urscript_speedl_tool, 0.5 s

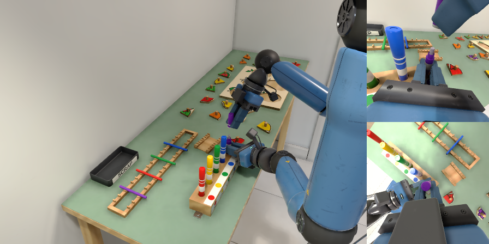R 157 544 829, -43 89 -18, -39 0 92, 17. L 150 642 824, -59 29 75, 79 0 62, 17. Base. Camera 707, -1 54 84, 100 1 0

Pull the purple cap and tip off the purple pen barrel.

speedl(in_tool([-0.029, 0.036, -0.011, 0.00, 0.00, 0.00]), a=5) # right
rq_move(255) # right
speedl(in_tool([-0.001, 0.000, 0.001, 0.00, 0.00, 0.00]), a=5) # left
rq_move(180) # left
set_base([0.000, 0.000, 0.000])
